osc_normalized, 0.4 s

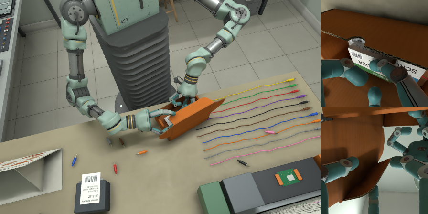R 533 -78 151, 37 92 -14, -77 39 51, 56, tips 0 -36 146, 31 18 147, -32 17 147. L 486 12 58, 30 -47 -83, -44 70 -56, 9, tips 0 -1 146, 16 -10 108, -16 -9 108. Base. Camera 875 -270 944, -45 20 -87, 51 86 -7

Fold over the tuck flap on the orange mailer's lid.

[-0.047, -0.143, 0.262, -0.006, 0.003, 0.012, 0.25, 0.000, 0.000, 0.000, 0.000, 0.000, 0.000, 0.000, 0.000, 0.000, 0.000, 0.000, 0.000, 0.000, 0.000, 0.000, 0.57, 0.000, 0.000, 0.000, 0.000, 0.000, 0.000, 0.000, 0.000, 0.000, 0.000, 0.000, 0.000]
